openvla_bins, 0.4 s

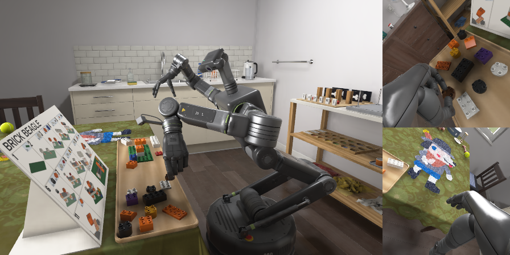R -158 -192 1430, 2 96 27, -99 5 -12, 96, tips 15 -12 123, 21 106 124, 4 106 125, -13 107 122, -28 104 102. L -64 157 755, 2 96 27, -13 -26 96, 7, tips 18 -30 108, 18 -61 109, 7 -44 68, -10 -40 60, -21 -40 55. Base. Camera 403, -2 -96 -27

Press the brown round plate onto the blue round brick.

128 128 128 128 128 128 255 128 128 128 128 128 128 128 128 128 128 128 128 128 128 128 100 108 160 129 184 144 0 128 128 128 129 128 127 128 128 124 128 127 125 127 127 125 128 128 128
